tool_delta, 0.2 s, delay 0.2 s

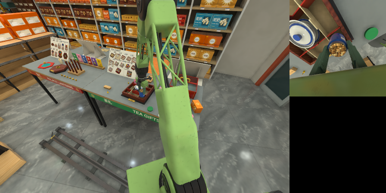R -26 647 743, 0 100 0, 67 0 -74, 51. Base. Head -16 43. Camera 746, 0 69 73, 100 0 0

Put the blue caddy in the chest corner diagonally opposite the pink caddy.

R500500502499500500494 B500500500
